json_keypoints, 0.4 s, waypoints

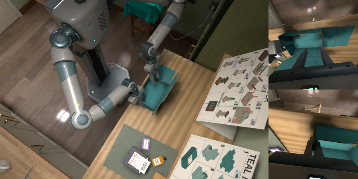R 592 -199 922, 47 -1 -88, 2 100 0, 9. L 579 -20 1025, 39 -17 -91, 3 99 -17, 53. Base. Camera 707 -497 2053, -20 30 -93, 85 52 -1
{"right": {"points": [535.2, -197.3, 1027.3, 591.9, -213.0, 921.8, 592.4, -184.2, 921.7]}, "left": {"points": [532.2, 0.0, 1134.2, 579.9, 16.3, 1019.3, 577.8, -56.1, 1031.7]}, "base": [0.0, 0.0, 0.000]}

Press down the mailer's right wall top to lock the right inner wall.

{"right": {"points": [535.3, -197.7, 1023.5, 591.2, -212.3, 917.5, 591.4, -185.1, 917.3]}, "left": {"points": [542.5, 22.2, 1051.0, 599.3, 38.5, 945.3, 598.8, 5.0, 945.1]}}
